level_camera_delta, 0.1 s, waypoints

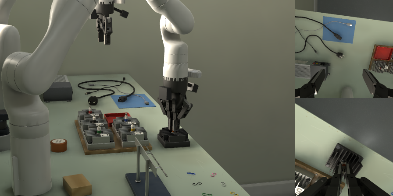R 87 444 1445, -1 100 0, 69 1 -72, 9. L -163 251 1877, 0 100 0, 35 0 -94, 85. Camera 511, 0 25 97, 100 -1 0

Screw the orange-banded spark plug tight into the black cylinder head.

R500500499499559500491 L500500500
